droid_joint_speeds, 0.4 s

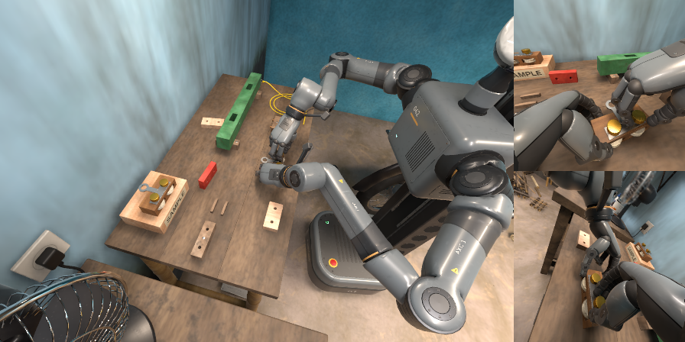R joints 56 59 -53 126 66 -65 26, 512 -29 55, -1 -1 -100, 62 79 -2, 24, tips 16 27 124, 25 66 125, 6 69 125, -13 41 59. L joints 45 64 -51 125 62 -51 74, 535 41 29, -20 -54 -82, -98 16 14, 43, tips 17 -17 124, 26 -76 125, 6 -76 125, -14 -43 56. Torso joints 551. Base. Camera 608 555 674, -1 -62 -78, -100 -6 6

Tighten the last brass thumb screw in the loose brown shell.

[0.08, -0.06, 0.11, -0.31, 0.84, -0.03, -1.31, 0.98, 0.002, 0.009, 0.000, 0.000, -0.014, 0.000, 0.000, -0.014, -0.001, 0.000, 0.000, 0.017, 0.00, 0.00, 0.00, 0.01, -0.01, 0.00, 0.01, 0.70, 0.000, 0.000, 0.000, 0.000, 0.000, 0.000, 0.000, 0.000, 0.000, 0.000, 0.000, 0.000, 0.000, 0.000, 0.000, 0.000]
